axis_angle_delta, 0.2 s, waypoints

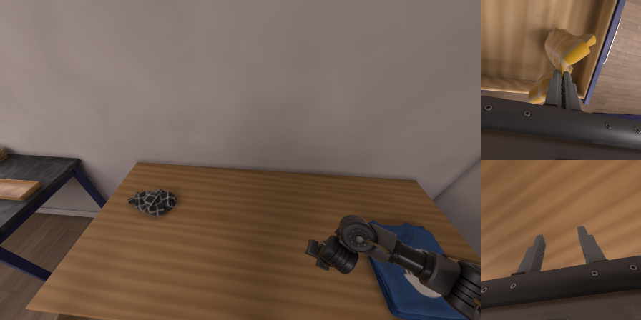R 453 -238 931, 38 -5 -93, -31 -95 -8, 51. L -27 581 911, -13 -18 -98, -99 0 13, 3. Base. Head 7 41. Camera 135 11 1649, 74 9 -66, 12 -99 0

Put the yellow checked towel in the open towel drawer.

right position: -0.1 -0.1 0.0; rotation: 0.63 -0.78 0.05 0.1
left position: 1.7 0.0 -2.3; rotation: -0.99 -0.16 0.04 0.7; gripper: 0.0
base: 0.0 0.0 0.0
